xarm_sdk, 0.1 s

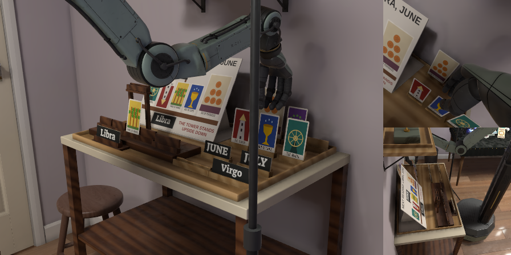R 701 210 979, -19 2 -98, 85 50 -16, 18, tips 20 37 148, 28 74 150, 5 75 149, -16 75 145. Base. Camera 93 -927 1272, 30 91 -27, 95 -32 -3
arm.set_servo_cartesian([701.1, 210.1, 979.5, -170.7, -6.3, 119.4])
arm.set_gripper_position(133)
arm.move_thumb(19.7, 37.4, 148.3)
arm.move_index(27.5, 74.2, 149.9)
arm.move_middle(5.1, 74.8, 149.5)
arm.move_ring(-16.3, 75.0, 145.2)
base.move(0.0, 0.0, 0.0)

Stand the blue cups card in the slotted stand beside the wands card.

arm.set_servo_cartesian([710.3, 201.5, 976.3, -170.6, -5.6, 119.3])
arm.set_gripper_position(131)
arm.move_thumb(19.8, 37.3, 148.3)
arm.move_index(27.5, 74.9, 149.3)
arm.move_middle(5.1, 74.9, 149.5)
arm.move_ring(-16.3, 75.1, 145.2)
